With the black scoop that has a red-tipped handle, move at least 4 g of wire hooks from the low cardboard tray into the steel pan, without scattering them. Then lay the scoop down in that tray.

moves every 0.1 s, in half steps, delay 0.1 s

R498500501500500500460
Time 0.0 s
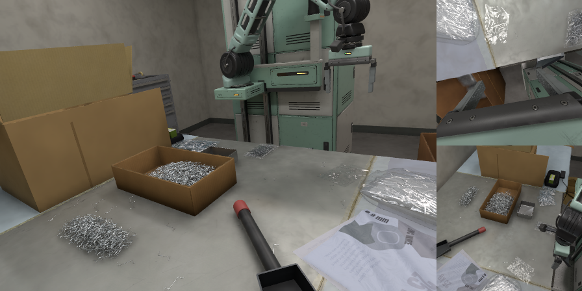C520 R596545460500600500420500560110e556444521

R494500496499498498460
R485500488499496496460
R469504473498492494500
R452508455495488491500
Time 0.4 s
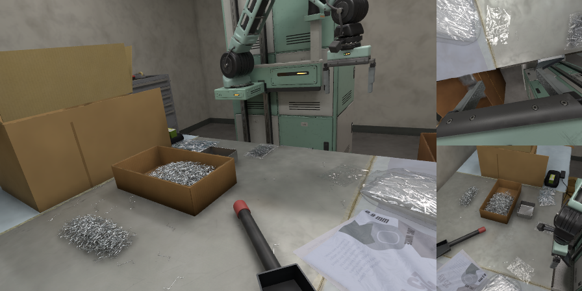C520 R595546458502600499419502558110e555444521

R435516436493482487464
R421520422491478486500
R413524414486478486500
R409524409483478487500
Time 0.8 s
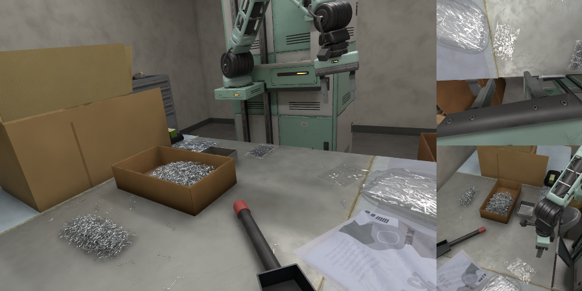C520 R581549444510599495412511547061e547445514

R411528410481478490500
R411530410480476492500
R409530411477478495500
R409530409475478496500
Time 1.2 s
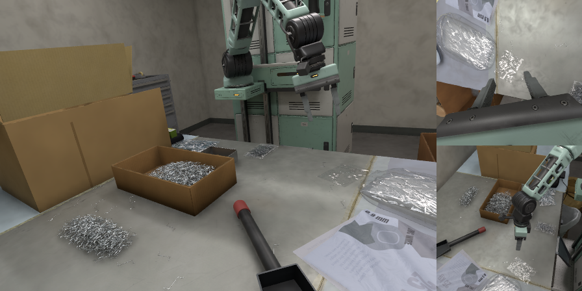C520 R563555426518597485407522530061e533450504

R409532411474478499500
R409534409475480502500
R409536409474480505500
R407536410473480507500
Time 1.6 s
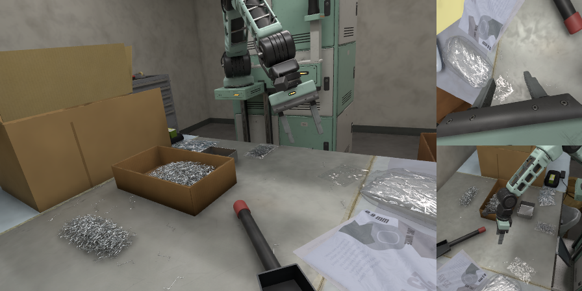C520 R545562407521593472404526512061e520458495

R407536410472480510500
R407536410473482514500
R405538411474482516500
R407538412474484518500
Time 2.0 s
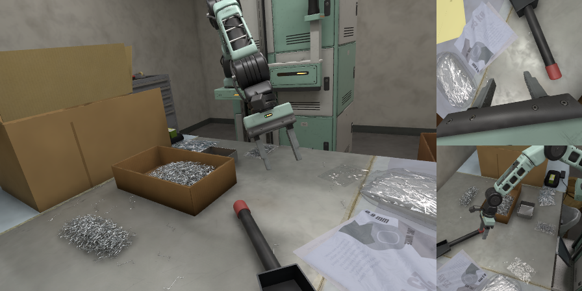C520 R526569389519589458402519494061e508471487

R414536418477486519500
R425532427479488520500
R442524444484490516500
R462516465489494510500
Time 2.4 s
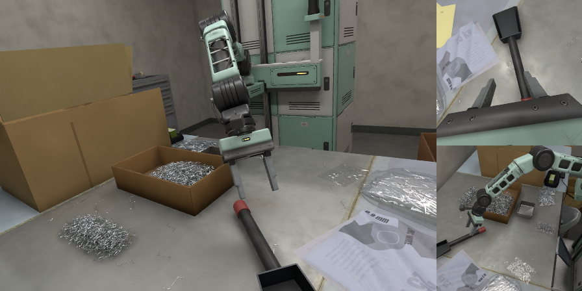C520 R508577371512583446402503482061e500491480

R481506481
hold
R500500500
hold
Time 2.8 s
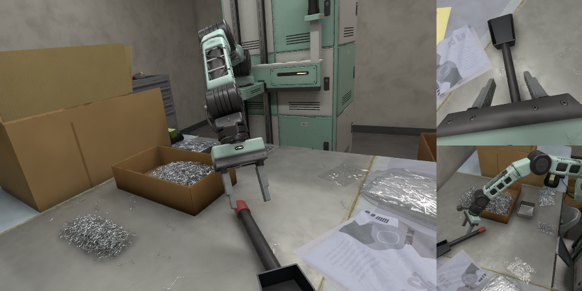C520 R506578369511582444402501481061e499494479

hold
hold
hold
R499496503
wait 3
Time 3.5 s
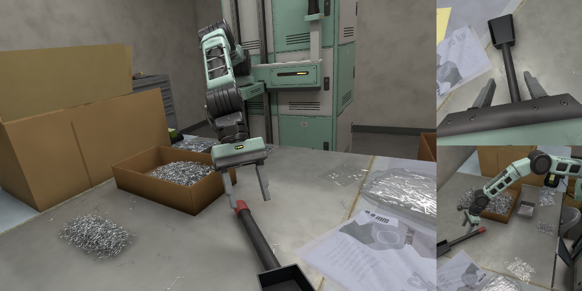C520 R506578369511582444402501481061e499493479

R500508500
R502522499
R501544497
R502560493
R502570493
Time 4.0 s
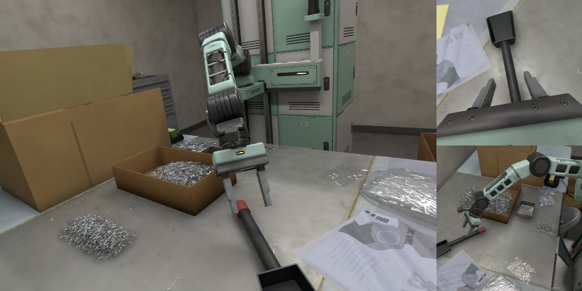C520 R506583369511582444402501481061e500497478

R502568493498498501500
R501552496
R501534497
R499514498
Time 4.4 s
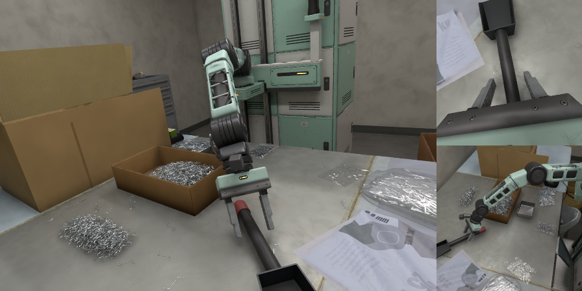C520 R506596367512582444402500480061e500509476

hold
R499500503
hold
hold
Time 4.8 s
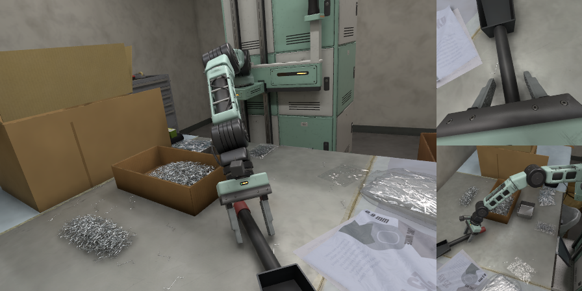C520 R506598367512582444402500480061e500511476

R500498500500500500460
R500498500500500500460
R501500502500500500460
hold
